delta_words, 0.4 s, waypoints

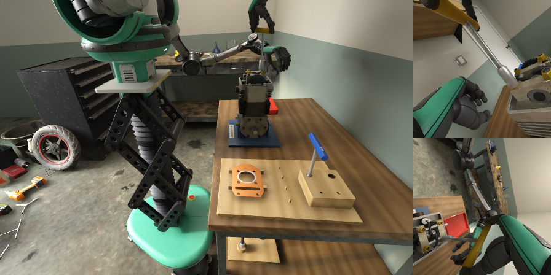R 218 40 849, 46 87 16, -38 3 92, 96, tips 28 -11 120, 22 116 120, 4 117 125, -15 130 111, -34 115 94. L 302 201 878, 27 81 -52, -35 59 73, 16, tips 15 -31 124, 21 -62 125, 4 -62 125, -12 -63 122, -28 -65 109. Base. Camera 1242, -3 51 86, 100 6 0

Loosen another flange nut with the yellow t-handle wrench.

R left 1 down 1 ccw 22t498512503i500502499m501485503r500500500l500501499 L right 0 open 1t500500500i500500500m500500500r500500500l500500500 B500500500
